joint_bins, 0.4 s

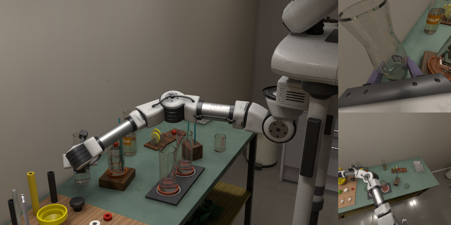R joints -7 95 -111 62 -126 101 118, 887 239 941, 55 -64 -55, -76 -65 -1, 58. Torso joints 652. Base. Camera -40 1275 1701, 44 -81 -39, -88 -47 -1

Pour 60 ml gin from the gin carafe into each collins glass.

127 123 126 125 126 126 131 180 128 128 128 128
